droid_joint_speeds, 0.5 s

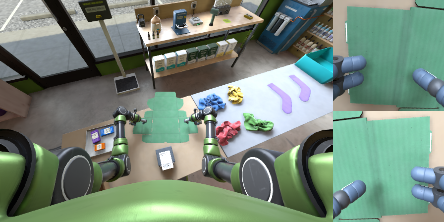R joints 11 3 84 43 -91 76, 492 -213 838, 9 5 -99, 0 -100 -5, 50, tips 0 -34 133, 12 33 134, -12 33 134. L joints 14 3 83 43 -93 74, 488 233 837, 9 -6 -99, 1 -100 6, 53, tips 0 36 135, 12 -32 134, -12 -36 137. Torso joints 746. Base. Head 0 60. Camera 100 0 1735, 50 0 -87, 0 -100 0

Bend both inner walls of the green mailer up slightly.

[0.13, 0.08, -0.17, 0.03, -0.11, -0.09, 0.66, 0.000, 0.001, -0.001, 0.000, -0.001, -0.001, 0.000, -0.002, 0.000, 0.12, 0.08, -0.16, 0.02, -0.10, -0.08, 0.69, 0.000, -0.008, -0.001, 0.000, 0.004, 0.000, 0.000, 0.006, -0.002, 0.000, 0.000, 0.000, 0.000, 0.00, 0.00]
